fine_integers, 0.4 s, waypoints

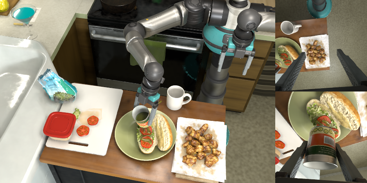R 488 -316 1083, 23 -13 -96, 49 87 0, 67. L 339 -6 1271, 0 0 -100, 0 100 0, 80. Camera 1204 -187 2106, -63 -13 -76, -20 98 0
48791,-31629,108276,7336,27869,-1003,6679,33935,-616,127096,11,-31403,3,8000

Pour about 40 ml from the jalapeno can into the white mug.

40470,-26695,108706,8962,29656,-176,6116,33913,-620,127109,12,-31412,2,8000
